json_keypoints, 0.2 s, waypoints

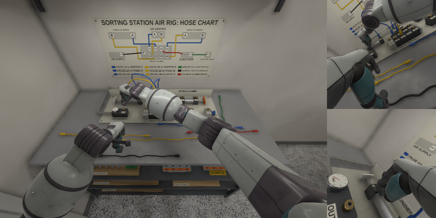R 832 268 66, 35 20 -91, 66 64 39, 0, tips 21 57 151, 34 65 155, 9 70 154. L 467 209 89, 5 0 -100, -99 -9 -5, 35, tips 23 -20 140, 23 -96 142, 9 -54 93. Base. Head 0 45. Camera 118 0 665, 71 0 -71, 0 -100 0
{"right": {"points": [790.1, 243.3, 176.1, 825.3, 261.6, 62.4, 838.6, 274.3, 70.3], "thumb": [21.0, 57.2, 150.5], "index": [34.0, 64.7, 154.8], "middle": [9.0, 70.4, 154.3]}, "left": {"points": [460.6, 208.5, 208.7, 439.9, 206.0, 87.3, 494.4, 211.1, 90.3], "thumb": [22.6, -19.8, 139.9], "index": [23.0, -96.1, 141.6], "middle": [8.8, -54.0, 93.2]}, "base": [0.0, 0.0, 0.000], "head": [-0.001, 0.785]}

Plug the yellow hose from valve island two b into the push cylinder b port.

{"right": {"points": [789.4, 244.2, 174.5, 824.5, 262.7, 60.8, 837.7, 275.5, 68.7], "thumb": [23.4, 66.3, 147.0], "index": [31.0, 55.3, 151.5], "middle": [12.1, 77.9, 155.8]}, "left": {"points": [460.6, 208.8, 207.6, 439.6, 206.2, 86.3, 494.3, 211.3, 89.2], "thumb": [22.3, -19.6, 140.1], "index": [23.2, -96.7, 141.4], "middle": [8.9, -54.0, 93.3]}, "base": [0.1, 0.0, 0.000]}
